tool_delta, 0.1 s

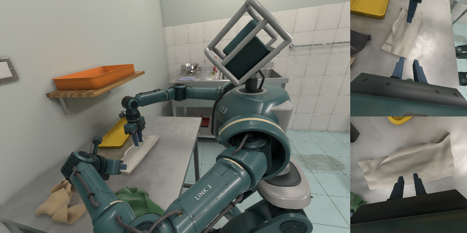R -232 445 692, -2 100 0, 36 1 93, 26. L -261 425 495, 18 68 71, 97 -1 -24, 24. Base. Camera 1330, -4 42 91, 99 10 0

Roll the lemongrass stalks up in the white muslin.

R499496501500499500500 L499501499498502503500 B500500500
